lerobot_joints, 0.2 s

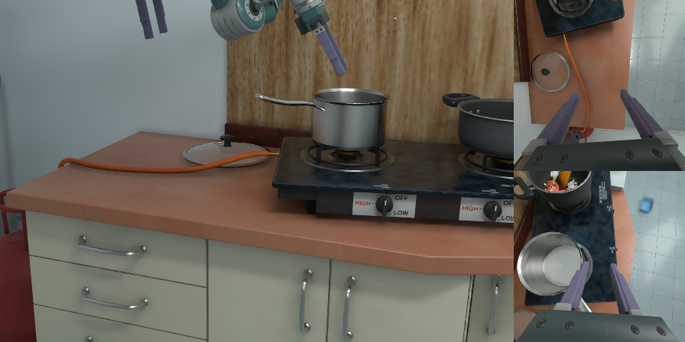R joints 1 22 18 112 -5 -106 -115, 271 -444 318, 8 -48 -87, -99 -12 -3, 40. L joints 67 16 -82 118 -115 91 15, 245 -24 377, 6 -19 -98, -99 -13 -4, 80. Torso joints 850. Camera -1173 -768 545, 90 32 -30, 34 -94 2
{"right_j1.pos": 0.8, "right_j2.pos": 22.1, "right_j3.pos": 17.6, "right_j4.pos": 111.8, "right_j5.pos": -5.4, "right_j6.pos": -105.8, "right_j7.pos": -115.5, "right_grip.pos": 50, "left_j1.pos": 67.0, "left_j2.pos": 15.6, "left_j3.pos": -82.1, "left_j4.pos": 118.1, "left_j5.pos": -114.5, "left_j6.pos": 91.3, "left_j7.pos": 15.4, "left_grip.pos": 100, "t1.pos": 849.8}

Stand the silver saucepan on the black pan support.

{"right_j1.pos": -3.5, "right_j2.pos": 23.2, "right_j3.pos": 16.1, "right_j4.pos": 116.8, "right_j5.pos": -7.9, "right_j6.pos": -105.7, "right_j7.pos": -115.9, "right_grip.pos": 50, "left_j1.pos": 67.0, "left_j2.pos": 15.6, "left_j3.pos": -82.1, "left_j4.pos": 118.1, "left_j5.pos": -114.6, "left_j6.pos": 91.3, "left_j7.pos": 15.5, "left_grip.pos": 100, "t1.pos": 849.8}
